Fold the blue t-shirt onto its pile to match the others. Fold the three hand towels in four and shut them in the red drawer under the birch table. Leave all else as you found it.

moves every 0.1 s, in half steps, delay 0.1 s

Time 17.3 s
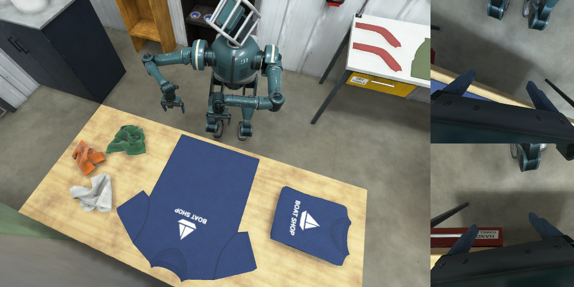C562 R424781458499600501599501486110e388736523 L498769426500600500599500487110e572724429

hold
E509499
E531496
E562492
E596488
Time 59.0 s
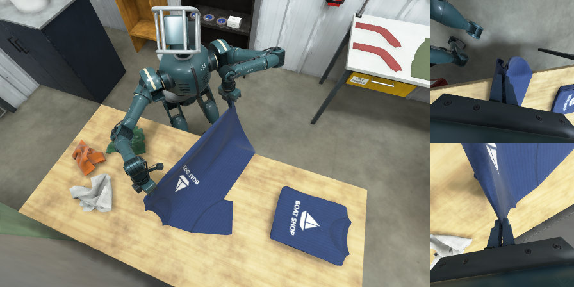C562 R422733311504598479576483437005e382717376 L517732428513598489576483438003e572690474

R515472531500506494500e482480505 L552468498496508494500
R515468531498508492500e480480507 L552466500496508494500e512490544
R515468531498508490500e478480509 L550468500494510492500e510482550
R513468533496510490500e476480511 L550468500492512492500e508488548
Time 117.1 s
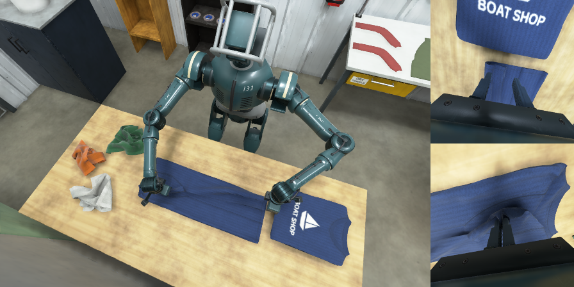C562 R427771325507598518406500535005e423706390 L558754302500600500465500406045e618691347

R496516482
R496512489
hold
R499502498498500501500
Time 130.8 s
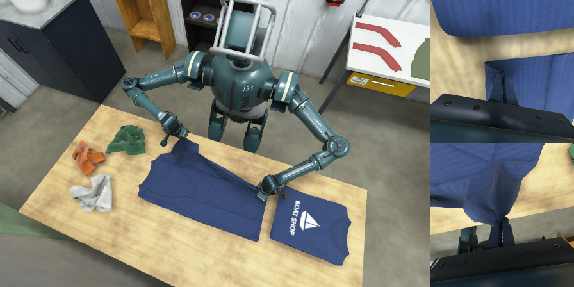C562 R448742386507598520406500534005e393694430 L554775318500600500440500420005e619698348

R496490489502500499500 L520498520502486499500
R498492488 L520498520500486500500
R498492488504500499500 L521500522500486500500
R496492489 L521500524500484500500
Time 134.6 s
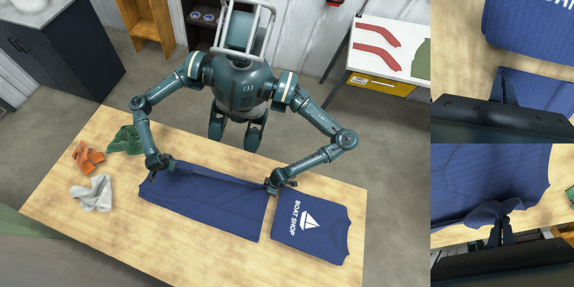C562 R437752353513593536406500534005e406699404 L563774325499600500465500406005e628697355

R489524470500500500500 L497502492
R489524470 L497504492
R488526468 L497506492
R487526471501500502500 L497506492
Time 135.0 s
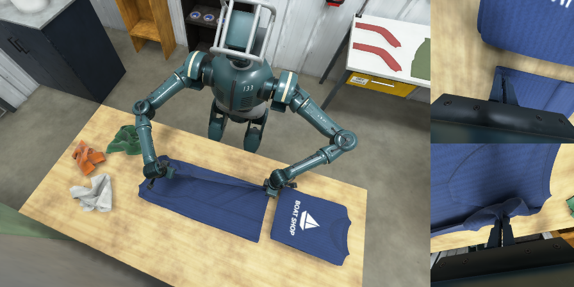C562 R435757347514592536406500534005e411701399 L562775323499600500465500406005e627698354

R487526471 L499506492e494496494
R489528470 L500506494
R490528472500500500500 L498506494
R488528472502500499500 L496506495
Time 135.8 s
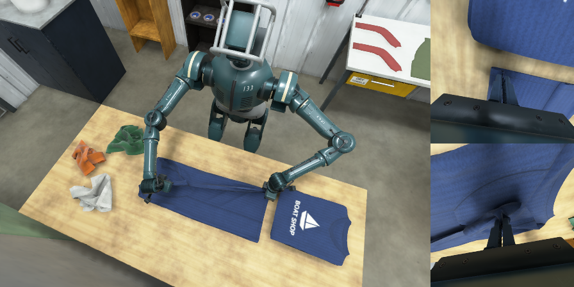C562 R431769335514591538406500534005e426705388 L561777320499600500465500406005e625698353

R495512487 L501504497
hold
R499502498
hold
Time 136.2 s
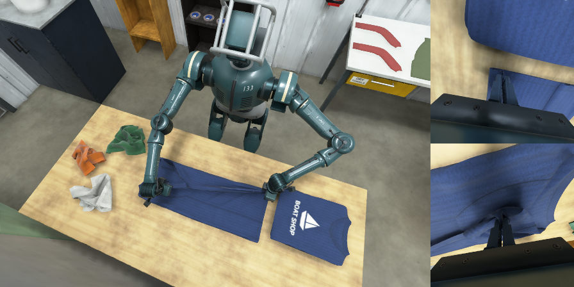C562 R430771332514591539406500534005e432706384 L561778320499600500465500406005e624699352

hold
hold
R501494504498498501500
R505488509 L500498500
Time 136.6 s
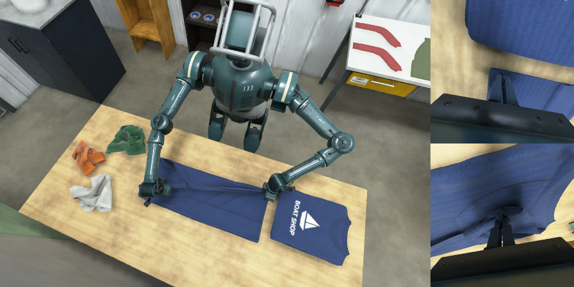C562 R430772332514591538406500534005e432706384 L561778320499600500465500406005e624699352

R509482514496496499500 L501496502
R513476519495494498500 L501496504
R517470524495492498500 L501496504
R520466527495492498500 L501496504499500498500
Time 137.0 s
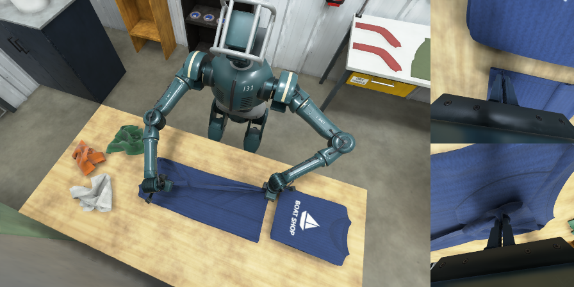C562 R432767336513592536405501531005e423704389 L561778320499600500465500406005e625698353

R521466529495492498500 L502496506
R520468531495492498500 L502496506
R520470531495490498500 L502496506
R519470529495490498500 L502496506
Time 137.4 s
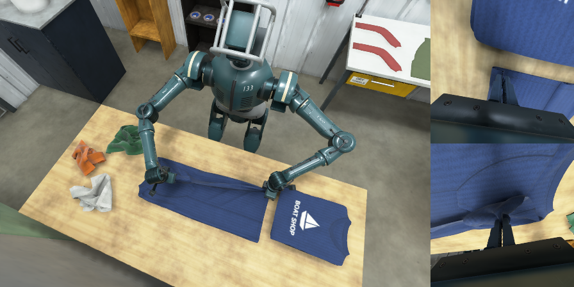C562 R436760342511594532403503524005e414702396 L562777321500600500465500406005e625698353

R520470531495492498500 L502496506
R520472533495492498500 L503496508
R520474533495490498500 L503496508
R519474534495490498500 L503496508
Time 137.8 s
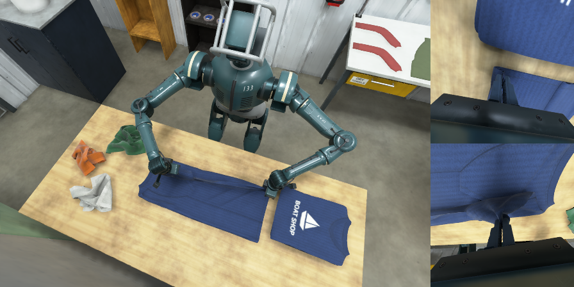C562 R440754348510595529402505518005e408700402 L562776323500600500465500406005e626698354

R519474534495492498500 L503496508
R519474536495492498500 L503496509
R522474537495490498500 L504496511
R520472537496490499500e483484523 L505496513
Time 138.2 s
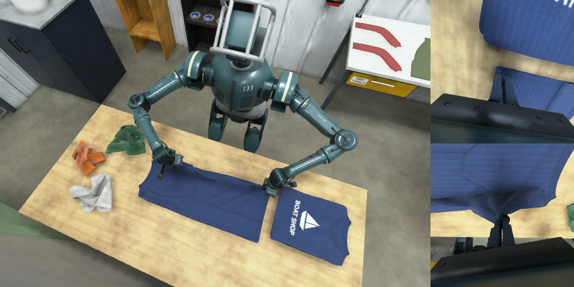C562 R444749356509596525401507511005e404698407 L563775325500600500465500406005e627697355

R520474537496490499500e486484520 L505496513
R521478539496492499500 L505498513
R521482539495492498500 L505498513
R519484540495490498500 L504498511
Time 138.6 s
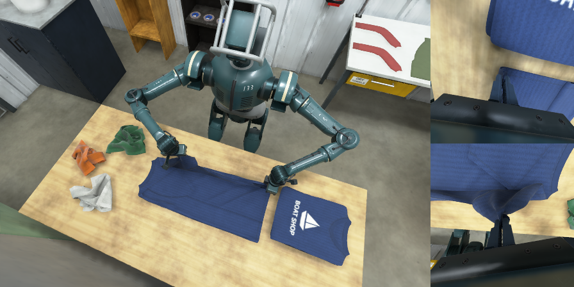C562 R448744364508597522400507504005e401695412 L564774327500600500465500406005e629697356

R519490540496490499500 L505498509
R519496540496492499500 L503500509
R519502540494492500500 L503500509
R517506541494492500500 L503500508
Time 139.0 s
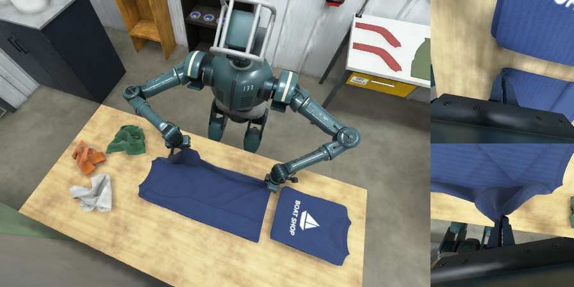C562 R452742372507598518400508497005e398695417 L564774330500600500465500406005e630696357

R519510542496492499500 L504500505
R519514540496492499500 L502502506
R515518537496492499500 L502502506
R513518531497494499500 L502502506
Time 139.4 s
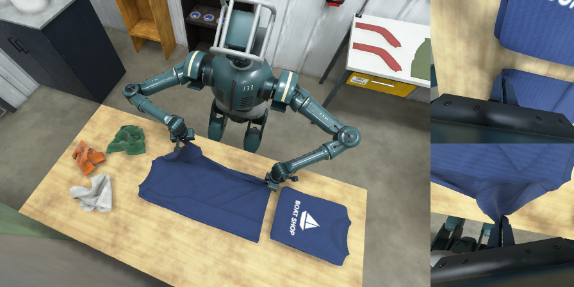C562 R456744381505599514401507491005e396696421 L565774331500600500465500406005e631696358

R511514524497494499500
R507510519
hold
R501502504 L500500500
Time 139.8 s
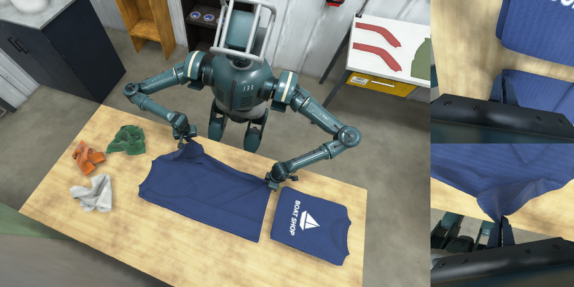C562 R457747386505599513401507487005e395697424 L565775331500600500465500406005e631696358

hold
hold
hold
hold
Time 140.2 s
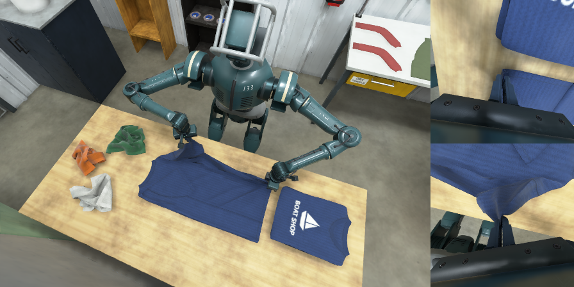C562 R457747386505599513401507487005e395697425 L565775331500600500465500406005e631696358

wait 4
R498498494
R495496487503498501500 L499500498
R491492480503498503500 L499500496
R489492474505500502500 L500500494
R487492469505500502500 L500498494500498500500
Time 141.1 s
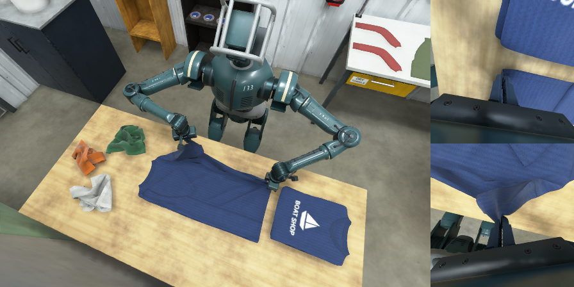C562 R456746383504599514401506487005e396697423 L565775331500600500465500406005e631696358

R483492466506500504500 L498498494
R483494464506500504500 L497500492
R485496465508498504500 L499500492
R485498465508498504500 L499500492
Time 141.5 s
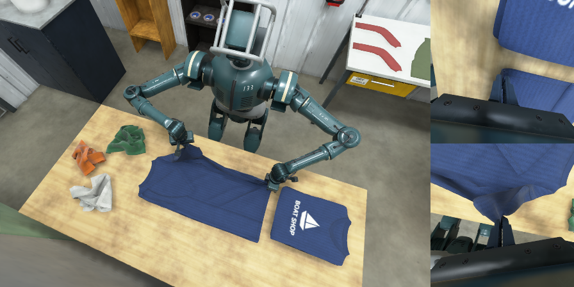C562 R453745377502598518401505487005e398696418 L565774330500600500466500406005e630696358

R485498465506500504500e513490472 L497500492
R486500467505500502500 L498500494
R486502467505498502500 L498498494
R486506467505498502500 L497500492
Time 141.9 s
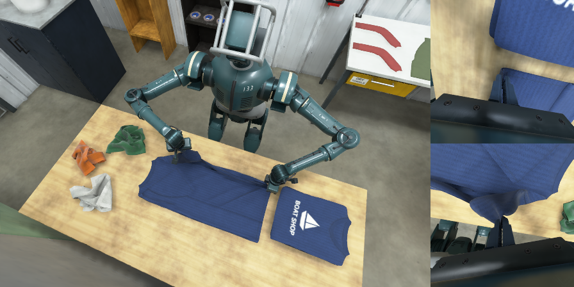C562 R450744369500597524401504487005e401695412 L564774328500600500466500406005e630697357

R487510469505498502500 L497502492
R487516469507498502500e513494478 L497502492
R487520469507498502500e518486472 L497502492
R487524469505498502500e515492477 L497502492
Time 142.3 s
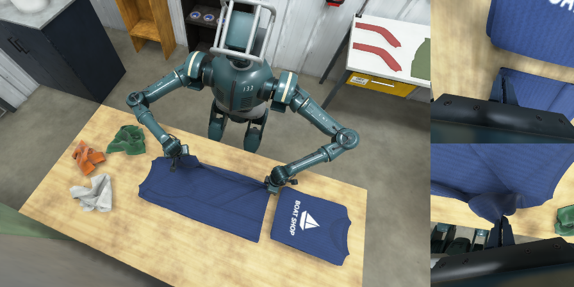C562 R448746363499596528401503485005e404695407 L564774327500600500466500406005e629697356

R489526470505498502500e516504479 L497502492
R489528470507498502500e522510473 L497502492
R487528471 L497502491
R487528471504498501500 L497504492
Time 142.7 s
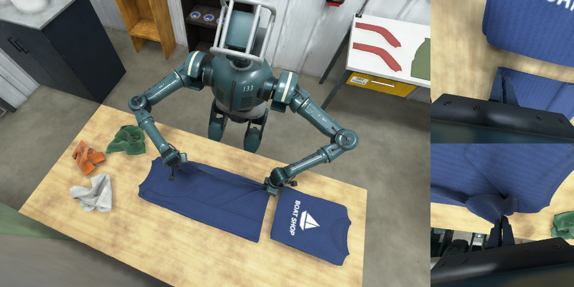C562 R445752356498594533401503484005e408695402 L563775325500600500466500406005e628697355

R490528472507498502500 L498504494
R490526472507498502500 L497502492
R488524472505498502500 L497504492
R488524472503500503500 L497504492
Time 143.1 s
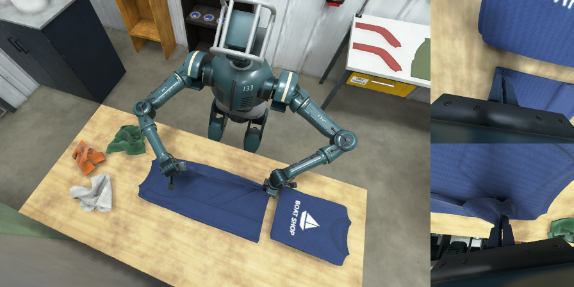C562 R443758350497593538401503483005e413697396 L563776323500600500466500406005e627698354

R490526472504500505500 L497504492
R490526472506500504500 L497504492
R491526474505498502500 L497506492
R489526474503498503500 L498506494
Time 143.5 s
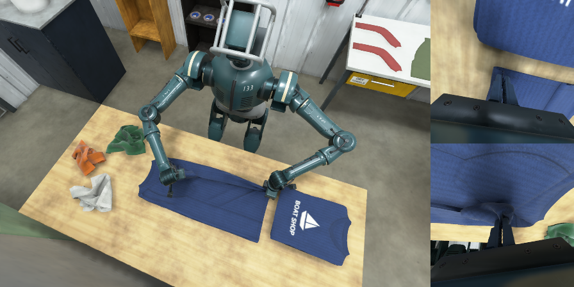C562 R441763344495591542401502483005e420700391 L562776322500600500466500406005e626698354

R489526474504500505500 L498506494
R491524476504500505500 L498506494
R493522479503498503500 L498504494
R495516485503498501500 L499504496
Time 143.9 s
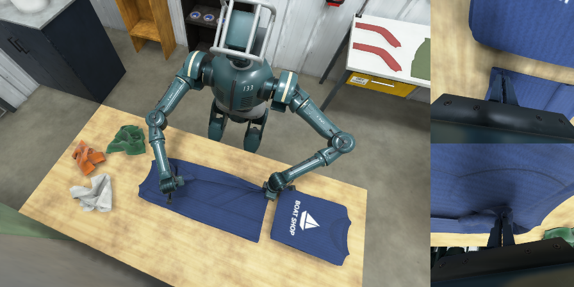C562 R439768339493589545401500483005e428703386 L562778321500600500466500406005e625699353

R496512489503500501500 L499502496
hold
hold
R500500500
